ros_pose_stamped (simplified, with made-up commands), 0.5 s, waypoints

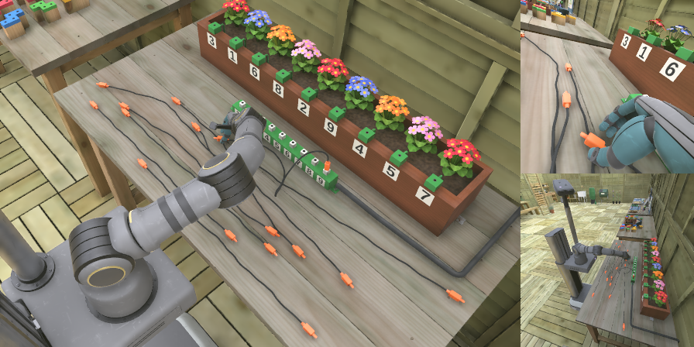R 536 250 26, -29 30 -91, 73 68 -1, 26, tips 13 19 105, 18 57 106, 3 58 105. Base. Camera -2 -494 1035, 41 45 -79, 74 -67 0
pose: {position: {x: 0.5362, y: 0.2495, z: 0.0256}, orientation: {x: -0.389, y: -0.896, z: -0.082, w: 0.197}}
gripper: {position: 0.0260}
thumb: {thumb_x: 0.0126, thumb_y: 0.0193, thumb_z: 0.1048}
index: {index_x: 0.0177, index_y: 0.0573, index_z: 0.1055}
middle: {middle_x: 0.0030, middle_y: 0.0584, middle_z: 0.1053}
base: {forward: 0.0000, left: 0.0000, turn_left: 0.000}

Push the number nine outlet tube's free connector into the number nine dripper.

pose: {position: {x: 0.5352, y: 0.2510, z: 0.0133}, orientation: {x: -0.370, y: -0.901, z: -0.086, w: 0.210}}
gripper: {position: 0.0063}
thumb: {thumb_x: 0.0127, thumb_y: 0.0300, thumb_z: 0.1044}
index: {index_x: 0.0177, index_y: 0.0461, index_z: 0.1051}
middle: {middle_x: 0.0031, middle_y: 0.0491, middle_z: 0.1051}
base: {forward: 0.0000, left: -0.0001, turn_left: 0.000}
